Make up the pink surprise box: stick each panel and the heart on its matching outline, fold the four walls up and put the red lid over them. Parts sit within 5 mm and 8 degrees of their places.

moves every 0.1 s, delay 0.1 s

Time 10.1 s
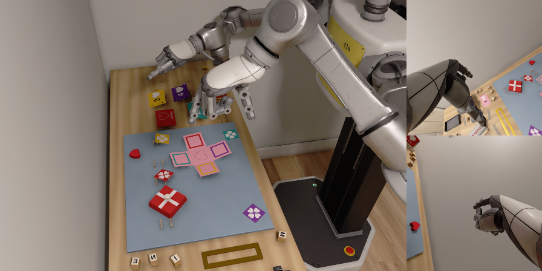C543 R467682507437577495445451433000t527585602i531619631m506544570r489541563e535677609 L511625390500600500598500518073t509510633i517388634m506453581r489456571e596622349

R533552520488521468500e512517504
R532543517491519473500e510513503
R528534515493516478500e508510502
R523526512495513483500e506508502
R518518509498509488500e504506500
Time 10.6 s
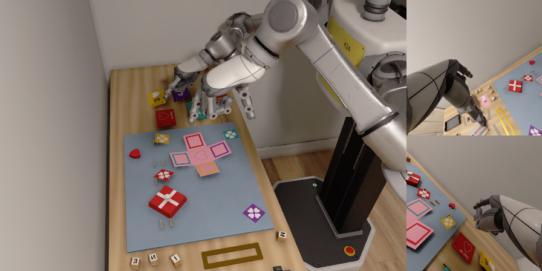C543 R483705516476597493410475463000t527585602i531619631m506544570r489541563e541684612 L511625390500600500598500518073t509510633i517388634m506453581r489456571e596622349

R511510505499506493500e501503499
R506504502
hold
hold
hold
hold
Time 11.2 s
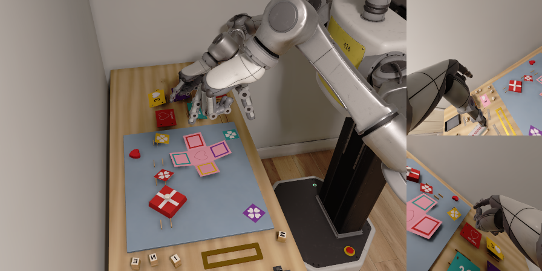C543 R486708517482598494407481468000t527585602i531619631m506544570r489541563e542685612 L511625390500600500598500518073t509510633i517388634m506453581r489456571e596622349

R501499501
hold
R501498501
hold
R501499501
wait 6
R506503499 L506514504501504500500t500497501i499505501
R510507497 L510530507501508500500t501494501i499509501
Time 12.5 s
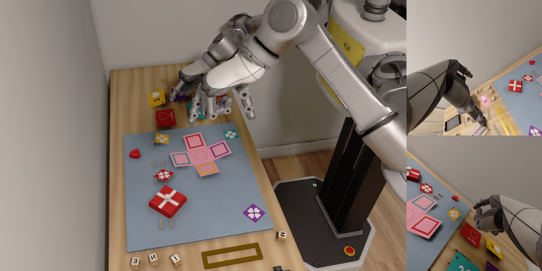C543 R487708517482598494407481468000t527585602i531619631m506544570r489541563e542686612 L511626390500600500598500518073t509510633i517388634m506453581r489456571e598623348

R513510496 L514540508502511500500t502491501i500511501
R514511496 L516544509502512500500t502490500i500511500
R515513496 L516547510502513500500t501491500i500510498
R514513496 L515547510503513500500t502491499i500511495
R514513496 L515547510503513500500t502491495i500510491
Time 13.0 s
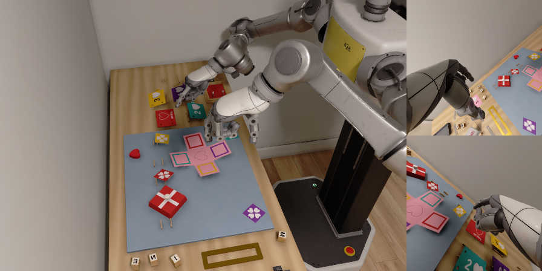C543 R493714515482598494407481468000t527585602i531619631m506544570r489541563e545690611 L517647394501600503600500499053t511498634i516404635m506453581r489456571e610629344

R514513496 L515547510503512500500t502490492i500505495
R513513496 L516548510502512500500t502493493i500504495
R513514496 L515547510502513500500t501496495
R512514497 L515546510502513500500t500497499i500502499m500500499
R511514497500500499500e505507498 L515547510502512499500t500493500i501507499m500500497r500500498
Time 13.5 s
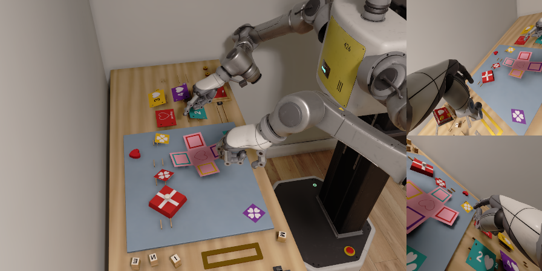C543 R500722512482598494407481468000t527585602i531619631m506544570r489541563e550699609 L525675400502600507596500472033t514484626i516416625m506453581r489456571e625636342

R508513498 L515547510502512499500t500499499i500500499m500500499r500501500
R505510499 L514547510502512499500t500499500i500502499r499500500
R503505500 L514547511502512499500t500495499i501505498m500500498r500500498
R502501501 L515547510502512499500t500501498i500498500m500500501r500500501
L514547510502512499500t500502498
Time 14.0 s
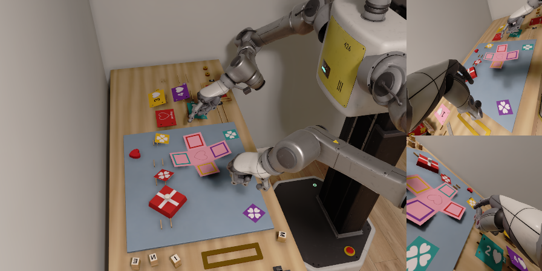C543 R503727511482598494407481468000t527585602i531619631m506544570r489541563e552701608 L533702405506599510587500451026t515479625i517422624m506453578r489457570e628648342

L514546510502512499500r500500502
L514547510502512499500
L513546509501511499500
L510539507501508499500
L507528506501506500500
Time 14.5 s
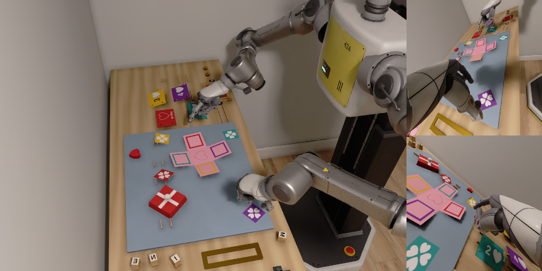C543 R503727511482598494407481468000t527585602i531619631m506544570r489541563e552701608 L540725410510599511576500435032t514483623i517416625m506453580r489457572e628660343

L504514503500503500500
L502504501
hold
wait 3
L501498501
L501497501
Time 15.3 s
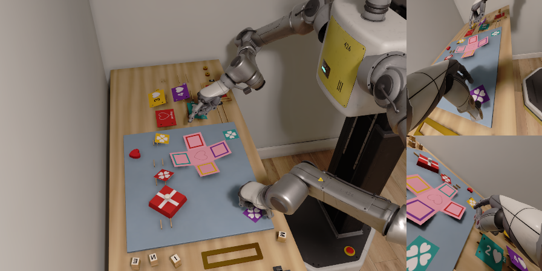C543 R503727511482598494407481468000t527585602i531619631m506544570r489541563e552701608 L541733411511599511572500431032t514483623i517416625m506453580r489457572e628665344

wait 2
L501499501
hold
R500499501 L500499501
R500498500 L499500501
R500498500 L498500500
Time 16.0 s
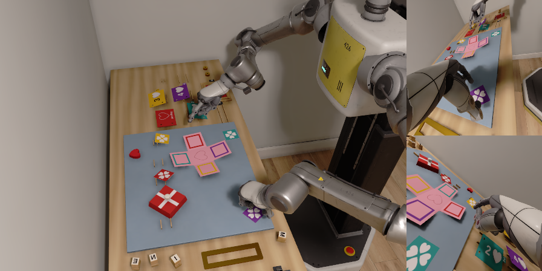C543 R503727511482598494407481468000t527585602i531619631m506544570r489541563e552701608 L541733411511599511572500431032t514483623i517416625m506453580r489457572e628665344

hold
R500499501
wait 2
L501499501
L502499502
hold
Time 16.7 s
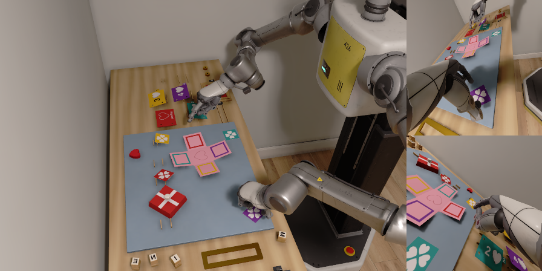C543 R503727511482598494407481468000t527585602i531619631m506544570r489541563e551700608 L541733411511599511572500431032t514483623i517416625m506453580r489457572e627665345

L501499501
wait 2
L500499499
L499499498501501501500
hold
L501499501500500500500
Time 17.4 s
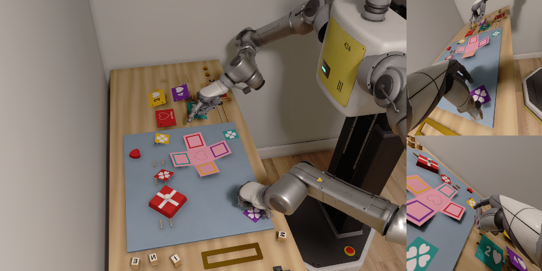C543 R503727511482598494407481468000t527585602i531619631m506544570r489541563e551700608 L541733410510599512572501430032t514483623i517416625m506453580r489457572e627665344

hold
hold
L502510501
L502521502499500499500
L502519502
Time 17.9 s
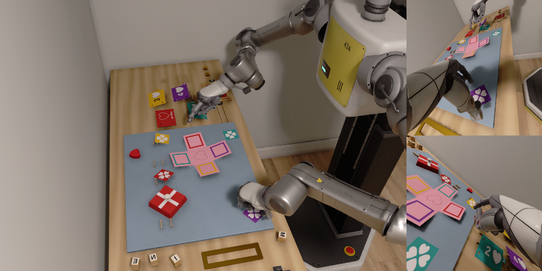C543 R503727511482598494407481468000t527585602i531619631m506544570r489541563e551700608 L541736411511599512572501430032t514483623i517416625m506453580r489457572e627668345

L501511501
L501510501
L502511501
L502512500t501495499i500503499
L502511500t501492500i500505500
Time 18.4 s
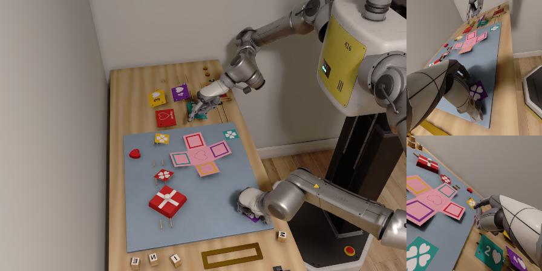C543 R503727511482598494407481468000t527585602i531619631m506544570r489541563e551700608 L541740411510599511572500430033t514484622i517417624m506453580r489457572e627671346

Lt501492500i501506499m500500499r500500499
Lt501486499i501511498m500500497r500500497
Lt502481498i502516497m500500496
Lt501481499r500500497
L501508502501500500500t501481500i501509499m500500497r500500497
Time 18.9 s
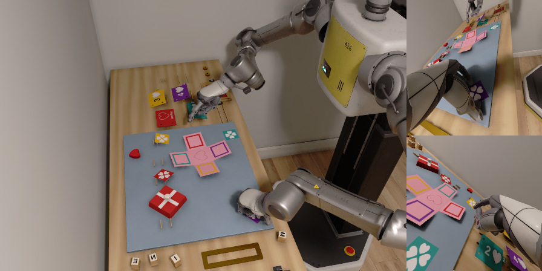C543 R503727511482598494407481468000t527585602i531619631m506544570r489541563e551700608 L541741410511599510572499431027t515482620i518425621m506453577r489457569e627671346

Lt501482499m500500497r500500497
Lt501482499i501509498m500500497r500500497
Lt501482499i501507498m500500497r500499497
Lt500493501i501504500m501500497r500499497
L504506500501500500500t499498502i500502501r500500499
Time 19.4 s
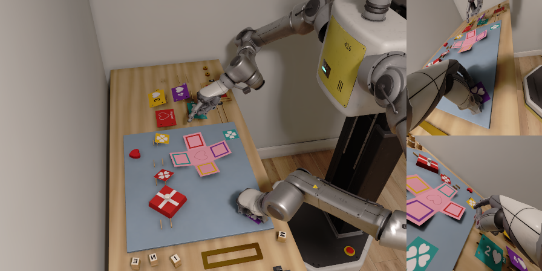C543 R503727511483598494407481468000t527585602i531619631m506544570r489541563e551700608 L540742411511599510572499431010t517468618i519431620m507453572r489456564e627671346

L504506500502500500500t499502502i500499501m500500503r500501503
L504505500t499506503i499495503m500500507r500501506
L504504500t499507503i499494503m499501508r500501506
L504501500t498509504i498493504m500500506r500500505
L504499500t498510504m500499503
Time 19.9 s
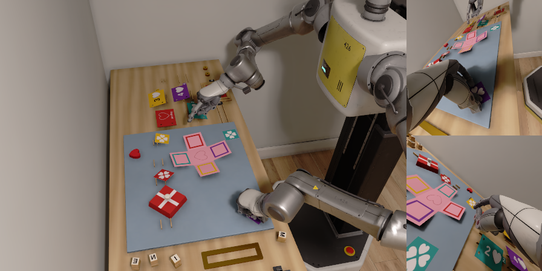C543 R503727511483598494407481468000t527585602i531619631m506544570r489541563e551700608 L541741411511599512572501431010t517468619i518429621m507454578r489457569e627671346

L503496501t498509503i499493503m500499501
L502494502t499508502i499493502
L501493501t499506502
Lt500499500i500501500
Lt501496499i501503499
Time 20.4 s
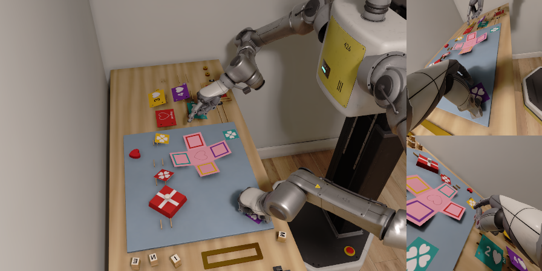C543 R503727511483598494407481468000t527585602i531619631m506544570r489541563e551700608 L541739411511599512572501431026t515479623i517421624m507453580r489457571e628669345

hold
Li500502499
L502499500500498500500t500500499i499500500
L504498499499496500500t500501500
L504497498499496500500t499504500i499496500
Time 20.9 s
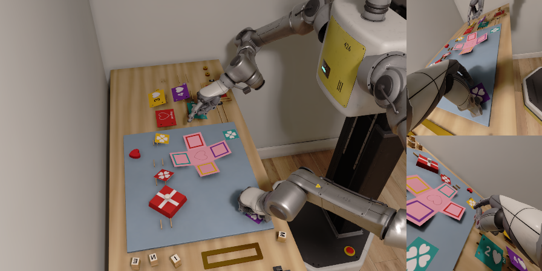C543 R503727511483598494407481468000t527585602i531619631m506544570r489541563e551700608 L542739410511599512573501431020t516475622i517424623m507453580r489457571e628669345

L503498499t499507501i499493500
Lt499507502i499493501
hold
hold
hold
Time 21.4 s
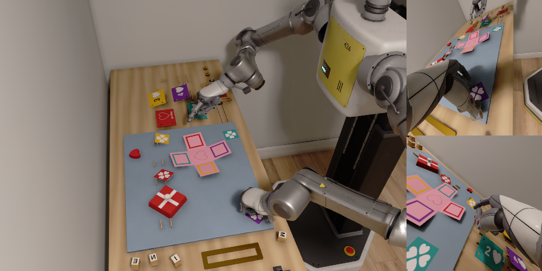C543 R503727511483598494407481468000t527585602i531619631m506544570r489541563e551700608 L543738410511599512575500434032t514483624i516416625m507453580r489457571e630668345

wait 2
L501500500
L502502500
L502504500
L501507501500500501500
L500510501
L501513501
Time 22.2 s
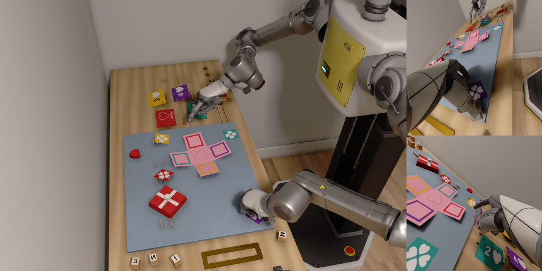C543 R503727511482598494407481468000t527585602i531619631m506544570r489541563e551700608 L543740410510599512575500434032t514483623i516416625m507453580r489457571e630669345

L501514500
Lt501495501i501502500
Lt501492500i500506500
Lt501493501i501504500
Lt501487500i501510499m500500497r500499497
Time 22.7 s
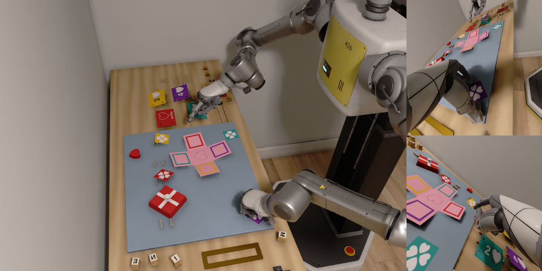C543 R503727511482598494407481468000t527585602i531619631m506544570r489541563e551700608 L543741410509599511575501434034t514485621i516417623m507453580r489457571e630670346

Lt501481499i502515497r500500497
Lt501480499i502516497m500500496r500500497
Lt502481499i502512498m500500497r500500497
Lt501481499m500500497r500500497
Lt501481500m500500497r500500497
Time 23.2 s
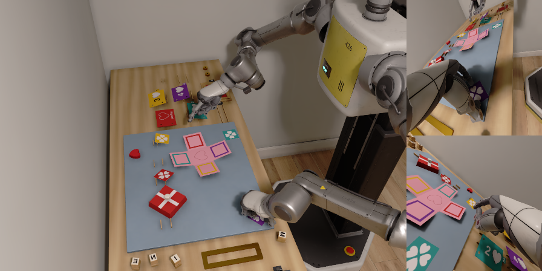C543 R503727511482598494407481468000t527585602i531619631m506544570r489541563e551700608 L543741409510599511575500434027t515482619i518426621m507453575r489456567e630670346

Lt501482500m500500497r500499497
Lt501482500m500500497r500499497
Lt501484500i500506499m500500497r500499497
Lt501487501i500503500m500500497r500499497
L500509502t501489501i500501500m500499497
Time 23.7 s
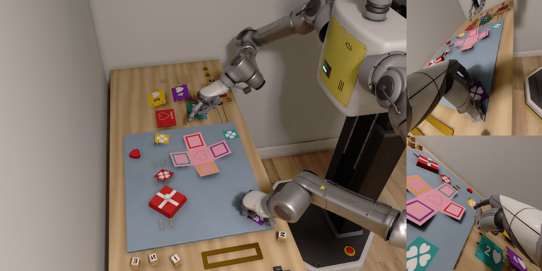C543 R503727511482598494407481468000t527585602i531619631m506544570r489541563e551700608 L543741409510599511575500434026t515482620i518426621m507453571r489455562e630670346

R497497498 L500505502t501490501i500500501r500499499
R495494495 L500500502i500499501m500499499r500499500
R500492492 L500497502t501492501m500500501
R509493491 L500496502m500500502r500500502
R516494491 L501492502i500501500m500500503
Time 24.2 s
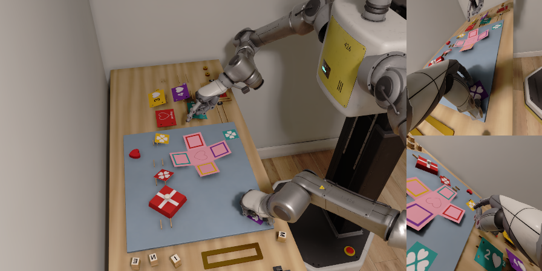C543 R502725509483598494407482468000t527585602i531619631m506544570r489541563e549700606 L543741409510599511575500434025t515478621i518423623m507452568r489454561e630669346

R518496492 L501488503500501500500t500497500i500501500m500500503r500501503
R518498493 L497484512500503499500m500501503r500501503
R517499494 L492482523501505499500
R517500495e500506492 L487484534502507498500m500500502r500501502
R518500495e500505492 L484487542503509498500
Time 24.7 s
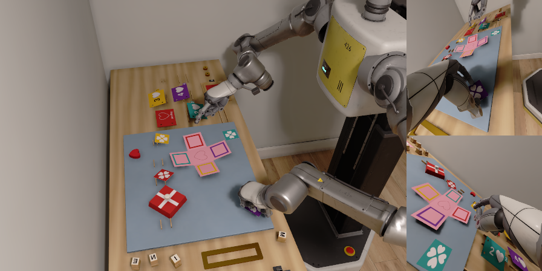C543 R511723504482598494407481469000t527585602i531619631m506544570r489541563e549705600 L540733416512599512572500430023t515477622i517422623m507453573r489455565e623670346

R518500496 L482490545503510497500
R518500496 L482491545502510497500
R518500496 L483493545502509498500
R519501496 L483494546502509498500
R519502496 L483496546502510497500
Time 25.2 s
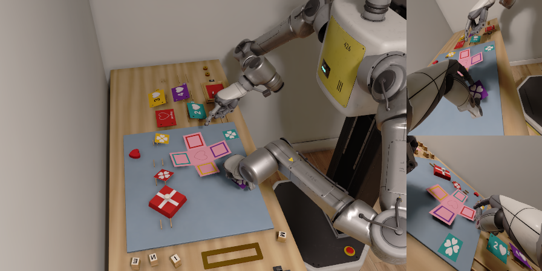C543 R520723502482598494407481468000t527585602i531619631m506544570r489541563e550709596 L532729437519597513559500419023t515477622i517422623m507452574r489456566e603679353

R518502497 L483497546502510497500
R518503497 L482497546502510497500
R519504498e515517490 L482498546502509498500
R519504499e528526488 L482500546502509498500
R518505500e534526488 L484503544502509497500
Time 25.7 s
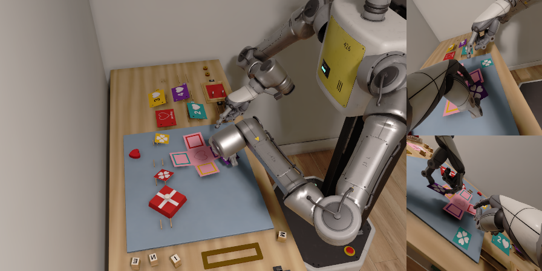C543 R529725500482598494407481468000t527585602i531619631m506544570r489541563e555715591 L522728462527595513543500410023t515477622i517422623m507452574r489456566e578686369

R514505500e528519492 L487505536502508498500
R511504500e519511496 L491507525501505499500
R506502500e509505498 L496505512500502500500
R503501500
hold
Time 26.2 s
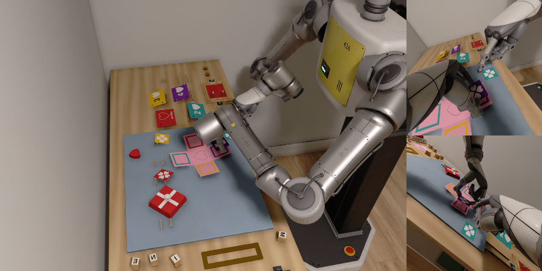C543 R536727500482598494407481468000t527585602i531619631m506544570r489541563e568725588 L516731478532594510532500405023t515477622i517422623m507452574r489456566e564689384

hold
hold
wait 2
L500500500
hold
hold
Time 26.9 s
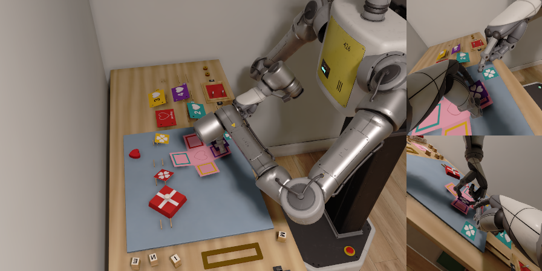C543 R536727500482598494407481468000t527585602i531619631m506544570r489541563e568725588 L516731478532594511532500405023t515477622i517422623m507452574r489456566e564689383

hold
R511507484 L501510501501505500500
R518515470500500501500 L501520502502509501500
R507520473e503508480 L502520501500507506500
R491521486e497499498 L503513500497502511500
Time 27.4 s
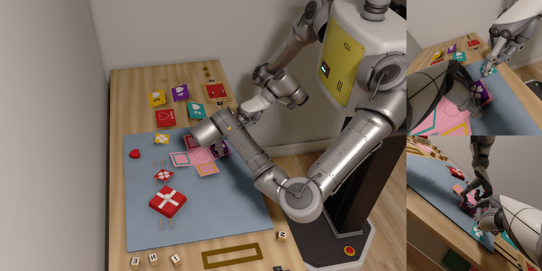C543 R539733491482598494407481469000t527585602i531619631m506544570r489541563e570728580 L516738478530595509524502403023t515477622i517422623m507452574r489456566e564692386

R486520495500500500500e497496507 L503508501496500513500
R488518498 L503505502496500513500
R493514499 L503502502497500508500
R497510499 L502500501
R499507500
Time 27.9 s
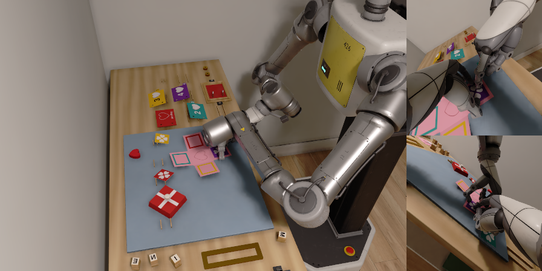C543 R534741489482598494407481468000t527585602i531619631m506544570r489541563e570727582 L516740479514599504524500403023t515477622i517422623m507452574r489456566e567693384

R500506500
R501505501 Lt500500501i499500500m500501502r500500502
Lt499503501i499497501m500501504r500500504
Lt499506502i499494502m500500506r500501505
Ri499497501 Lm500500504
